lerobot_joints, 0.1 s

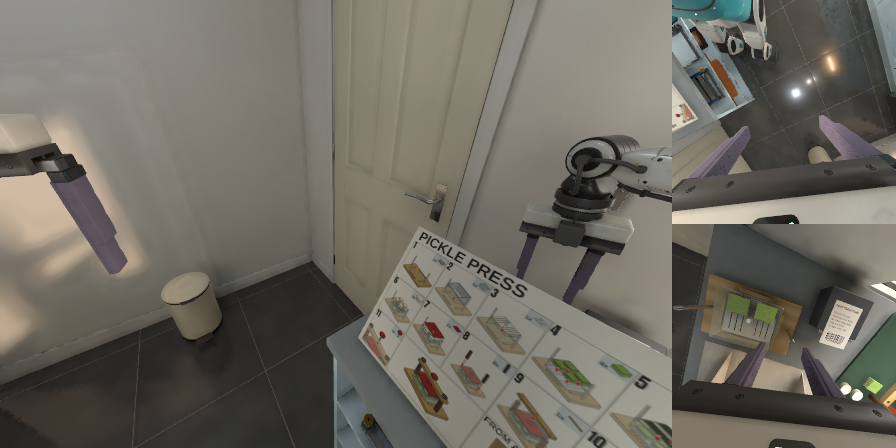R joints 114 51 -114 74 -76 94 61, 515 -401 172, -7 -5 -100, -66 -75 8, 66. L joints 150 64 -118 104 -60 110 -125, 361 355 333, 0 0 -100, -29 96 0, 128. Torso joints 388. Base. Camera 160 4 521, 86 3 -51, 3 -100 0
{"right_j1.pos": 113.6, "right_j2.pos": 51.4, "right_j3.pos": -113.8, "right_j4.pos": 74.2, "right_j5.pos": -76.0, "right_j6.pos": 93.9, "right_j7.pos": 61.2, "right_grip.pos": 52, "left_j1.pos": 150.3, "left_j2.pos": 64.5, "left_j3.pos": -118.3, "left_j4.pos": 103.8, "left_j5.pos": -59.8, "left_j6.pos": 110.5, "left_j7.pos": -124.6, "left_grip.pos": 100, "t1.pos": 387.8, "forward.pos": 0.0, "left.pos": 0.0, "turn_left.pos": 0.0}

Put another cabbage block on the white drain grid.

{"right_j1.pos": 113.6, "right_j2.pos": 51.7, "right_j3.pos": -113.8, "right_j4.pos": 74.4, "right_j5.pos": -76.0, "right_j6.pos": 93.9, "right_j7.pos": 61.1, "right_grip.pos": 52, "left_j1.pos": 150.1, "left_j2.pos": 64.3, "left_j3.pos": -118.3, "left_j4.pos": 103.7, "left_j5.pos": -59.9, "left_j6.pos": 110.4, "left_j7.pos": -124.6, "left_grip.pos": 100, "t1.pos": 387.8, "forward.pos": 0.0, "left.pos": 0.0, "turn_left.pos": -4.4}
